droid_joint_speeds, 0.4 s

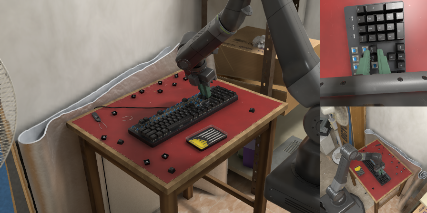R joints -8 40 94 -25 52 -63, 545 -68 48, -1 -35 -94, -100 5 0, 14. Torso joints 323. Base. Camera -246 918 710, 63 -60 -49, -71 -71 -5

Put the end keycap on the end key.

[0.00, -0.01, 0.00, 0.00, 0.01, -0.01, 0.84, 0.000, 0.000, 0.000, 0.000]
